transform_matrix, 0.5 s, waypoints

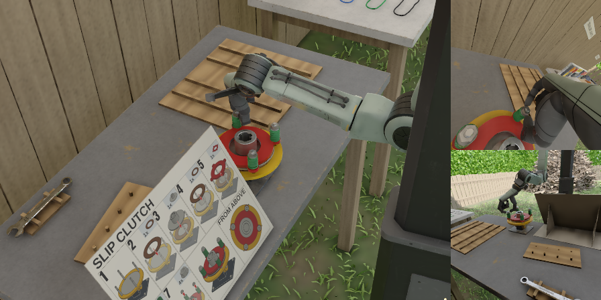R 225 549 140, 5 3 -100, 85 52 6, 11, tips 13 34 129, 25 74 131, 8 54 76, -14 52 68. Base. Camera -866 82 1149, 66 31 -69, 37 -93 -6
matrix: -0.526 0.849 0.050 0.225 0.851 0.525 0.034 0.549 0.003 0.061 -0.998 0.140; gripper: 0.011; thumb: 0.013 0.034 0.129; index: 0.025 0.074 0.131; middle: 0.008 0.054 0.076; ring: -0.014 0.052 0.068
base: 0.000 0.000 0.000

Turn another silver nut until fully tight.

matrix: -0.534 0.844 0.051 0.226 0.846 0.533 0.034 0.550 0.002 0.061 -0.998 0.156; gripper: 0.015; thumb: 0.021 0.032 0.129; index: 0.024 0.080 0.131; middle: 0.008 0.052 0.089; ring: -0.014 0.049 0.079
base: 0.000 0.000 0.001
